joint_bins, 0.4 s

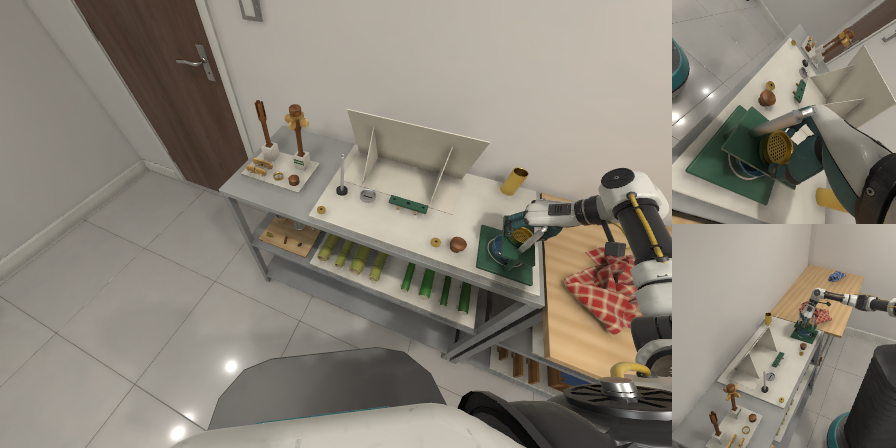R joints 17 59 67 91 -79 -86, 425 -564 122, 17 -9 -98, 50 87 1, 51, tips 15 14 124, 25 80 125, 6 80 125, -10 43 56, -22 42 50. Torso joints 410. Base. Camera 69 -14 705, 60 -6 -79, -10 -99 0

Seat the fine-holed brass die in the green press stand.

129 127 126 128 128 127 95 128 128 128 128 128 128 128 128 128 128 128 128 128 128 128 128 128 128 128
